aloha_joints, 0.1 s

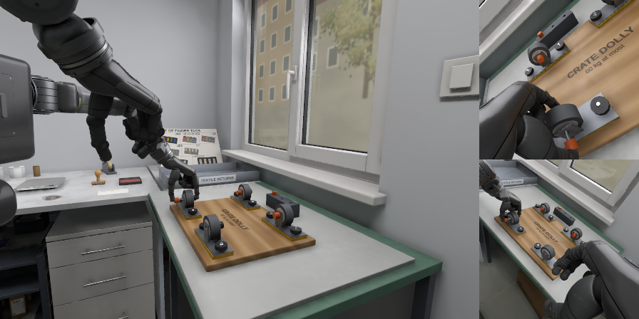R joints -49 126 54 111 133 -40 -9, 426 -134 285, -20 24 -95, 65 76 6, 37, tips 15 21 124, 24 72 125, 6 73 125, -10 40 66, -22 39 59. L joints 91 63 -112 125 37 -76 102, 429 285 83, -1 0 -100, -91 -42 1, 43, tips 15 -9 126, 16 -89 128, 7 -44 71, -10 -40 63, -21 -39 56. Torso joints 276. Base. Camera 602 -524 335, 1 99 -15, 100 0 2
[1.584, 1.094, -1.950, 2.188, 0.641, -1.318, 1.775, 0.44, 0.015, -0.009, 0.126, 0.016, -0.089, 0.128, 0.007, -0.044, 0.071, -0.010, -0.040, 0.063, -0.021, -0.039, 0.056, -0.853, 2.200, 0.938, 1.936, 2.313, -0.701, -0.154, 0.38, 0.015, 0.021, 0.124, 0.024, 0.072, 0.125, 0.006, 0.073, 0.125, -0.010, 0.040, 0.066, -0.022, 0.039, 0.059, 0.276, 0.000, 0.000, 0.000]

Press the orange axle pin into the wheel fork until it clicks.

[1.580, 1.090, -1.951, 2.180, 0.635, -1.313, 1.775, 0.10, 0.019, -0.057, 0.112, 0.020, -0.037, 0.114, 0.007, -0.044, 0.069, -0.010, -0.040, 0.060, -0.020, -0.040, 0.054, -0.854, 2.199, 0.938, 1.935, 2.314, -0.703, -0.155, 0.38, 0.014, 0.021, 0.124, 0.024, 0.072, 0.126, 0.006, 0.072, 0.125, -0.010, 0.040, 0.066, -0.021, 0.039, 0.059, 0.275, 0.000, 0.000, 0.000]
